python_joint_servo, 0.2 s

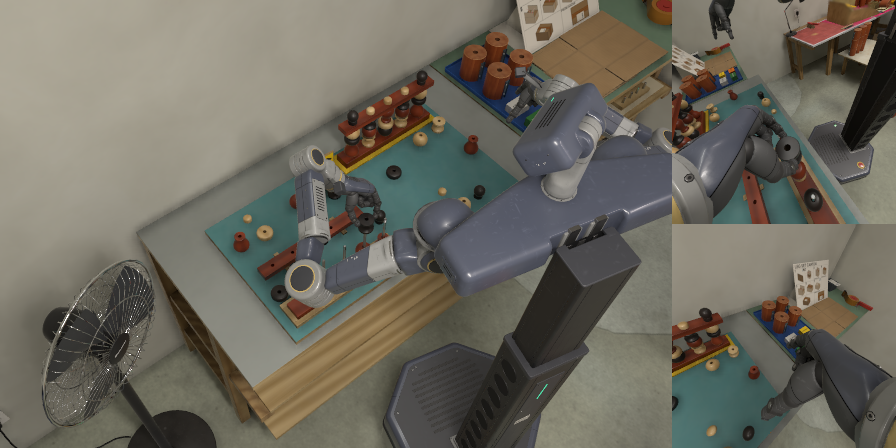R joints 69 70 -76 118 41 -87 90, 500 -282 329, 28 29 -91, 71 -71 0, 72, tips 15 -12 123, 15 106 124, 6 43 74, -10 40 66, -22 39 60. L joints 67 66 -78 90 109 -101 -51, 358 238 260, -40 -4 -92, -8 100 -1, 23, tips 15 -20 124, 15 -72 126, 6 -45 63, -11 -43 56, -22 -42 51. Torso joints 687. Base. Camera -514 718 1650, 52 -24 -82, -40 -92 1
right.servo_j([1.203, 1.216, -1.320, 2.054, 0.719, -1.526, 1.579])
right.gripper.move(0.072)
right.move_thumb(0.015, -0.012, 0.123)
right.move_index(0.015, 0.106, 0.124)
right.move_middle(0.006, 0.043, 0.074)
right.move_ring(-0.010, 0.040, 0.066)
right.move_little(-0.022, 0.039, 0.060)
left.servo_j([1.166, 1.144, -1.362, 1.564, 1.905, -1.768, -0.884])
left.gripper.move(0.023)
left.move_thumb(0.015, -0.020, 0.124)
left.move_index(0.015, -0.072, 0.126)
left.move_middle(0.006, -0.045, 0.063)
left.move_ring(-0.011, -0.043, 0.056)
left.move_little(-0.022, -0.042, 0.051)
torso.move(0.687)
base.move(0.000, 0.000, 0.000)

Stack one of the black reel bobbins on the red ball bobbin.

right.servo_j([1.203, 1.216, -1.320, 2.055, 0.719, -1.527, 1.580])
right.move_middle(0.006, 0.043, 0.075)
right.move_little(-0.021, 0.039, 0.060)
left.servo_j([1.167, 1.134, -1.369, 1.556, 1.893, -1.765, -0.896])
left.gripper.move(0.007)
left.move_thumb(0.016, -0.034, 0.121)
left.move_index(0.016, -0.058, 0.123)
left.move_ring(-0.011, -0.043, 0.055)
left.move_little(-0.021, -0.041, 0.052)
